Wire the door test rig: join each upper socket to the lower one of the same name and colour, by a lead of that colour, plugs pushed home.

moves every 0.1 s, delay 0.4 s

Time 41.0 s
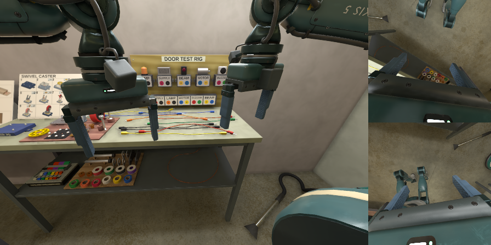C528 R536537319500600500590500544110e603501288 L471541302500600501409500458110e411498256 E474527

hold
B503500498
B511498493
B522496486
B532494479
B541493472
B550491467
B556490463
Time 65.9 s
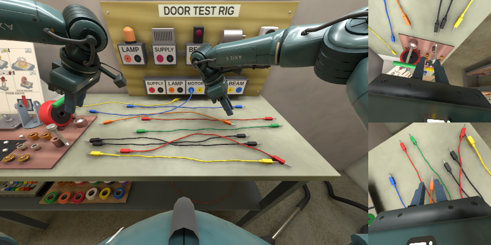C541 R544572346555582483471500404024e566510303 L421550324443582500500500400024e397495275 E500540

R497520500
R498521501500501500500
R499518500
R499515500
R499511500
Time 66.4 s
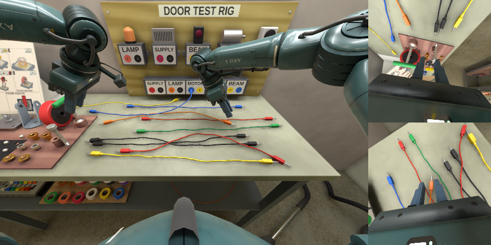C541 R544575346555582483471500404024e566512304 L421550324443582500500500400024e397495275 E500540

R500507500
R500503500
hold
R500502500500500500476
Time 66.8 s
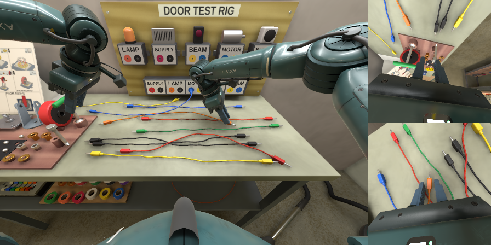C541 R543583346554582483470500405024e565516306 L421550324443582500500500400024e397495275 E500540

hold
hold
hold
hold
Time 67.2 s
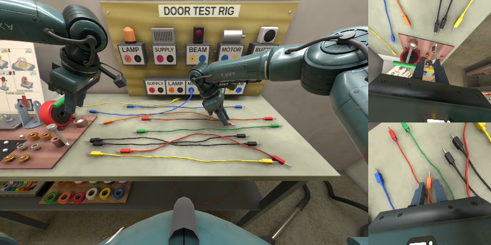C541 R543584347555582483470500405024e565517306 L421550325443582500500500400024e397495275 E500540

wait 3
R498492499499499500500
R497481498499497500500
R495473494500491500500e503480492
R494472489501485500500e507473488
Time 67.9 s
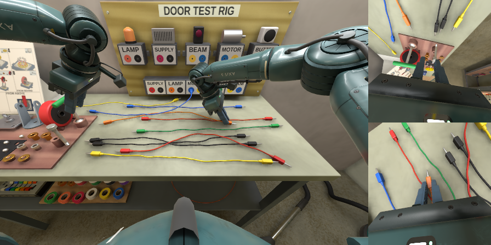C541 R543584347555582484470501405011e565516306 L421550324443582500500500400024e397495275 E500540

R493475484502482500500
R490479481501482500500
R484481485501482500500
R478483492502482500500
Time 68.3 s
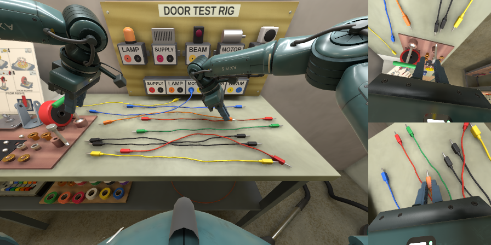C541 R542578346556582487477500403011e565512304 L421550324443582500500500400024e397495275 E500540

R474485498502482500500
R473486503501482500500
R472488505501483500500
R472489507502482500500
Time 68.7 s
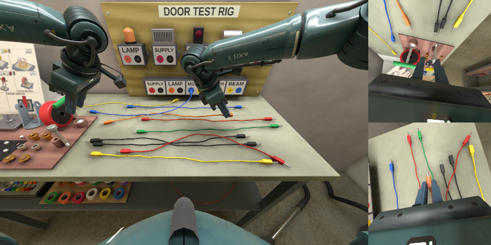C541 R538569339557582502501502400011e568502299 L421551324443582500500500400024e397496275 E500540

R472490509502482501500
R473492511501482501500
R473494513501482501500
R473496515502482501500
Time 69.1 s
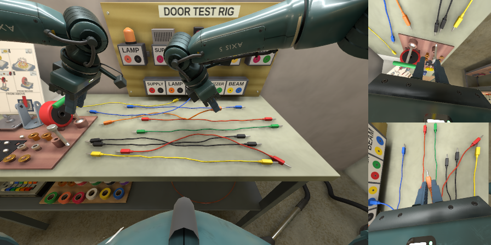C541 R526562339553582522531505405011e563499297 L421551324443582500500500400024e397496275 E500540

R474498517502482501500
R475500518501482501500e492502501
R476503520501482502500
R478504521502482502500
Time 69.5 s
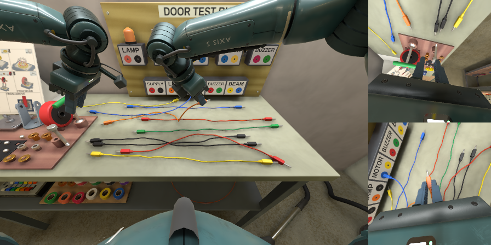C541 R513558344544582537556508417011e558498297 L421551324443582500500500400024e397496275 E500540

R479506522502482502500
R480508523501481501500
R481509523501481501500
R482509523501482502500
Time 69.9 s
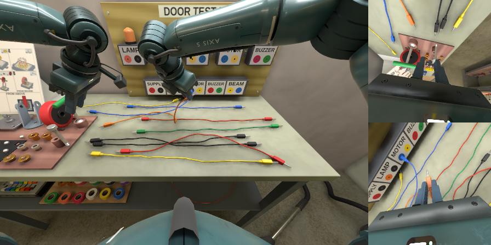C541 R502558352531582549576510435011e555500298 L421551324443582500500500400024e397496275 E500540

R483509524500482502500
R484510525500482502500
R486511525501483502500
R488512524501483502500
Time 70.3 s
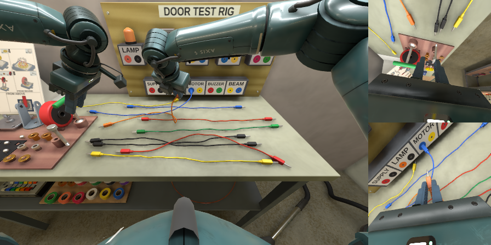C541 R493561361514581557590513459011e554505301 L421551324443582500500500400024e397496275 E500540

R492511521500486502500
R496510518500491501500
R498507513501495501500
R498505508
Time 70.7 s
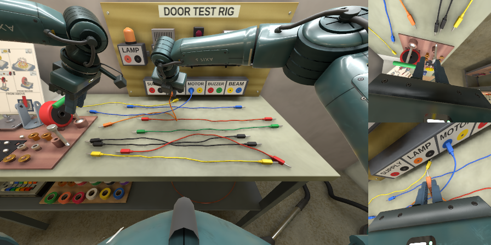C541 R486566372496581559598516484011e554512305 L421551324443582500500500400024e397496275 E500540

R500502504500499500500
hold
hold
hold
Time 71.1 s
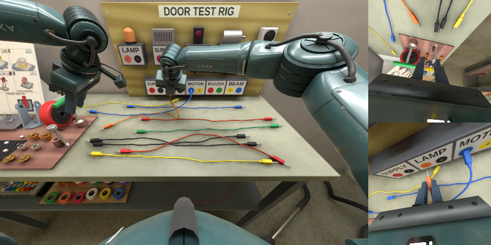C541 R484570380486580558598518500011e554518307 L421551324443582500500500400024e397496275 E500540

hold
R501501503
R501501506500499500500
R500501507
R500500507
R500500509
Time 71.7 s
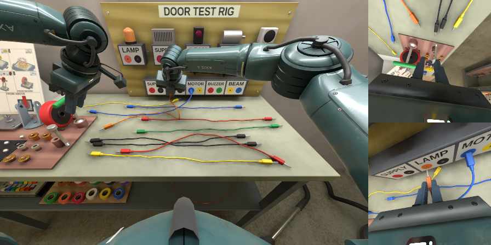C541 R484571381485580558598518500011e554519307 L421551324443582500500500400024e397496275 E500540

R500500510
R500500508501500500500
hold
hold
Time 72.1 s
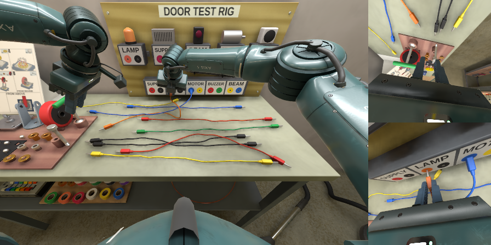C541 R484571384485581557598518501011e553521307 L421551324443582500500500400024e397496275 E500540

hold
R500501506
R500501510502500500500
R500502513505501500500
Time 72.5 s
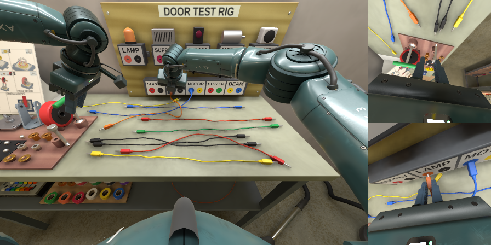C541 R484571386485581557598517501011e551522308 L421551325443582500500500400024e397496275 E500540

R499503515507501500500
R500503516506500501500
R500503517
R500502516500499501500
R500502514496499500500
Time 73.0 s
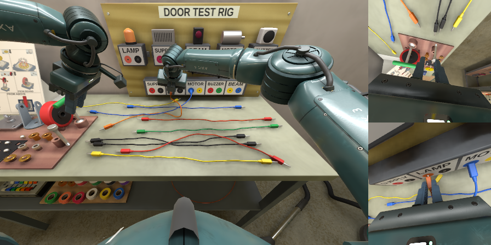C541 R484571388486580558599517501011e550523308 L421550325443582500500500400024e397496275 E500540

R499502515
R499502516
R499503517506500501500
R499504518508501502500
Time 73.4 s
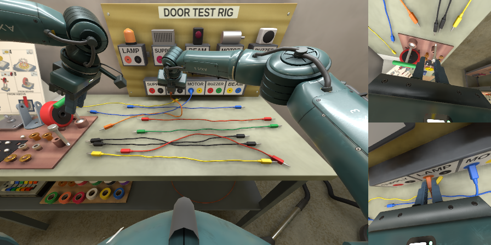C541 R484571389485580558599517501011e549523309 L421550325443582500500500400024e397496276 E500540

R500504518508501502500
hold
R499504517505500501500
hold
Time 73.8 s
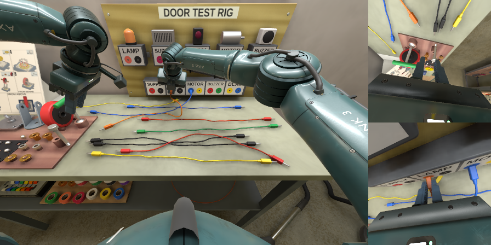C541 R484571389486582555599516501011e546524309 L421550325443582500500500400024e397496276 E500540

R499503516
R500501509503500501500
R500500502501500501513
R500499500500500501500
hold
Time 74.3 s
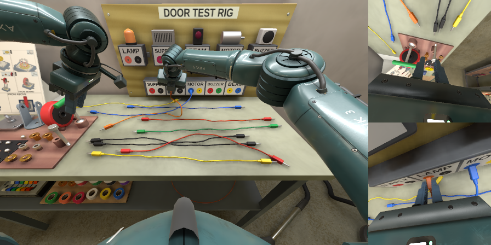C540 R484571389486581557599517501011e547524309 L421550325443582500500500400024e397496276 E500540

hold
hold
hold
R501498499
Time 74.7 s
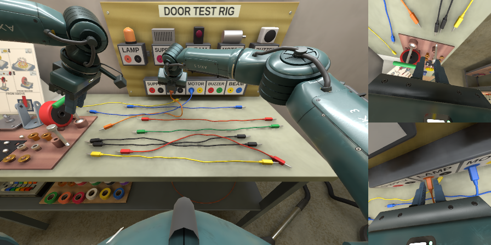C541 R484571388485581557598517501024e549523308 L421551324443582500500500400024e397496275 E500540

R503491494
R507484488500501500500
R521483486500507499500
R535487488500514498500
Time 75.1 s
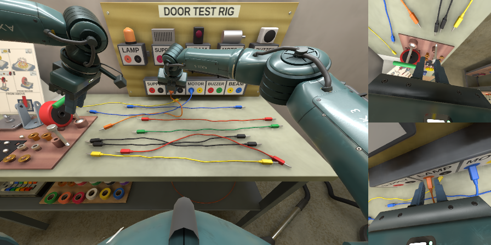C541 R484571388485581557598518501024e549523308 L421551324443582500500500400024e397496275 E500540

R541492491499518498500
R542497494499519497500e515487494
R542500496499519497500e512488494
R542502497499519497500
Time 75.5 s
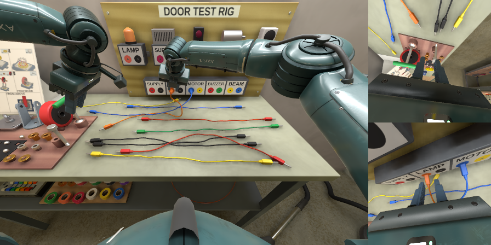C541 R488565384488580558598517497024e555518307 L421551324443582500500500400024e397496275 E500540

R542502497499519498500
R543502496498519498500
R542501496498519498500
R542502497498519497500
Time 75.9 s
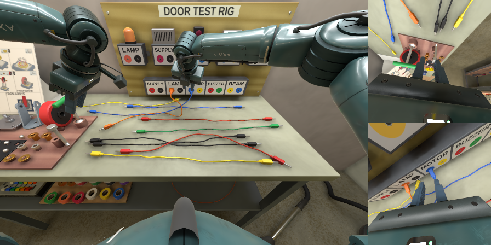C541 R507563381507581558594513470024e563511304 L421550324443582500500500400024e397496275 E500540

R541502497498519497500
R542502497498520498500
R542501497498519498500
R542502497498519498500
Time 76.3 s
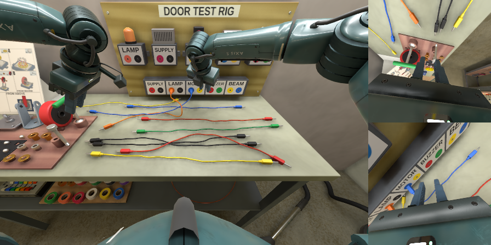C541 R525564380526582552582510444024e568509303 L421550324443582500500500400024e397495275 E500540

R542503497498519499500
R540504496498519499500
R536508497498517499500
R529512498498515499500
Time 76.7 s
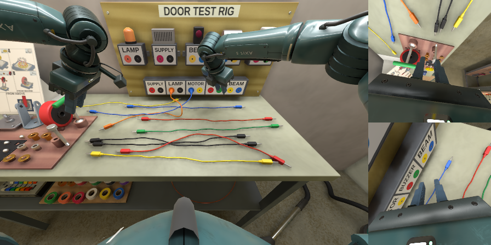C541 R544565379542582539563505422024e572510302 L421550324443582500500500400024e397495275 E500540

R517514499498510499500
R506513499499505499500
R500508500
hold
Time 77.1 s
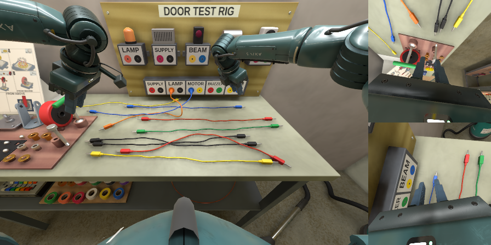C541 R561567377552582524539502408024e575513303 L421550324443582500500500400024e397496275 E500540

hold
hold
hold
R499507499500501500500
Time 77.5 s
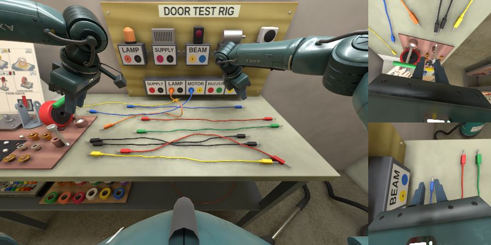C541 R566572377555582517529500404024e575516304 L421550324443582500500500400024e397495275 E500540

R498515498500502500500
R497521499500502500500
R498521499500502500500
R499518499500502500500
R500515500500502500500
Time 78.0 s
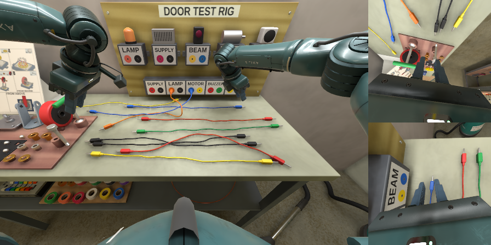C541 R565574377555582516529500404024e574517304 L421550324443582500500500400024e397496275 E500540

R500511500
R500507500
hold
hold
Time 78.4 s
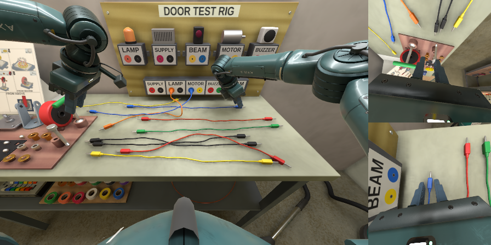C541 R564582376556582514526500403024e574521306 L421550324443582500500500400024e397495275 E500540

R500500500500500500476
hold
hold
hold
